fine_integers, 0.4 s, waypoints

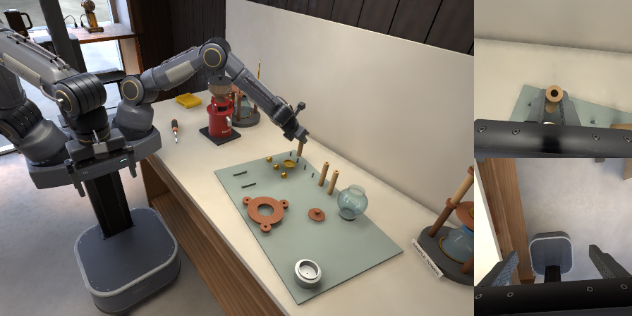R 511 -57 318, 0 0 -100, 0 -100 0, 110. L 468 720 135, 1 69 -72, 100 -1 0, 20. Base. Camera 1094 -131 781, -62 50 -60, 60 80 4
51070,-5721,31783,31400,6,-34,11000,46836,72044,13466,-17832,-17707,-7171,1964,0,0,0

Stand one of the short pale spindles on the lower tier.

51069,-5717,31785,31401,6,-36,11000,35673,75359,22241,-17821,-17710,-7183,0,-4,3,1
